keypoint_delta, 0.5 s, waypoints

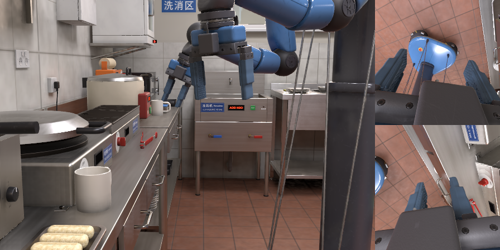R -50 115 1335, -38 92 7, -88 -38 29, 39. L 68 54 804, 10 99 6, -81 5 58, 94. Camera 493, 0 14 99, 100 0 0

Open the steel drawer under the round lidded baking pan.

R526583347452485501469474471 L499499498499501500500501500
